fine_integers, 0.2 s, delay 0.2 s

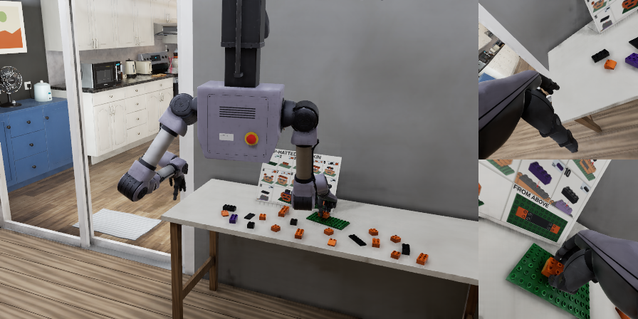R 511 -336 39, 2 1 -100, 87 -48 1, 25, tips 15 27 124, 22 67 125, 5 67 125, -12 42 56, -28 39 51. L 330 350 147, 0 0 -100, -100 0 0, 96, tips 15 12 123, 26 -105 124, 5 -106 125, -16 -106 122, -40 -102 103. Base. Camera -1531 -265 929, 94 17 -30, 18 -98 2
51133,-33628,3937,-27050,-15952,-411,2540,1493,2672,12379,2225,6692,12528,500,6733,12478,-1169,4208,5621,-2757,3936,5130,33009,34968,14731,-22219,22196,2,9600,1502,1199,12308,2592,-10543,12443,500,-10621,12530,-1612,-10639,12166,-3973,-10205,10317,0,0,0

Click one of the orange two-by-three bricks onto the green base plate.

50980,-33690,2503,-27048,-15948,-405,1084,1925,5877,11075,2029,4830,11921,500,5070,11788,-1146,4130,5665,-2724,3905,5206,33012,34970,14733,-22223,22194,8,9600,1500,1194,12310,2592,-10540,12445,500,-10616,12531,-1612,-10641,12165,-3972,-10202,10318,1,0,0
